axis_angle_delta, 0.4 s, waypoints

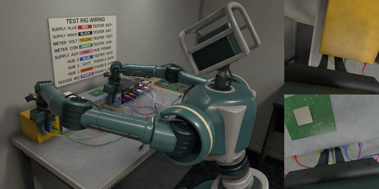R 640 -104 62, 17 1 -98, 1 -100 -1, 18. L 640 303 62, 18 0 -98, 0 -100 1, 18. Base. Camera -198 774 611, 54 -75 -38, -80 -60 4

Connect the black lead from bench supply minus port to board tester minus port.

right position: -2.6 -4.4 3.1; rotation: -0.01 -0.01 -1.00 7.3; gripper: 2.1
left position: -3.4 -1.7 3.2; rotation: 0.00 -0.01 1.00 6.7; gripper: 2.1
